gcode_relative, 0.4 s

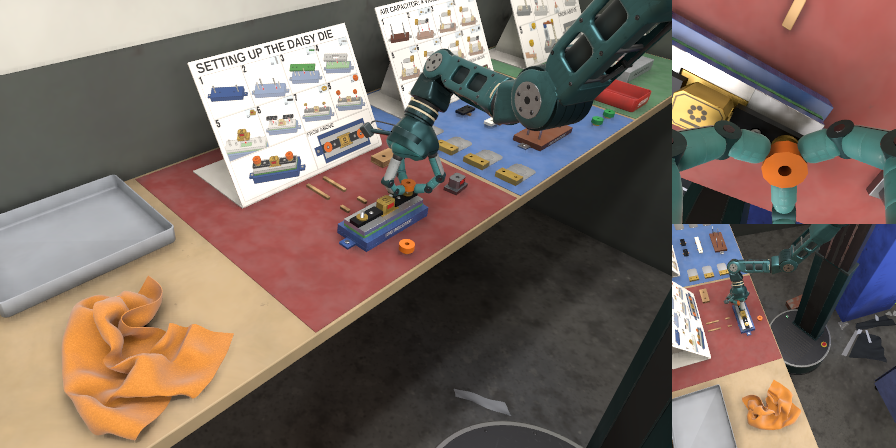R 399 -257 53, 0 0 -100, -50 -86 0, 23, tips 0 -20 135, 17 10 135, -18 10 136. Base. Camera 278 685 656, 22 -77 -59, -96 -29 3

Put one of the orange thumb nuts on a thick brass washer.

G91 G1 X0.2 Y0.4 Z0.1 A0.3 B0.1 C-26.3 S9.7
M100 (thumb) 0.0 -3.2 2.6
M100 (index) 7.1 3.0 4.1
M100 (middle) -6.8 4.9 4.6
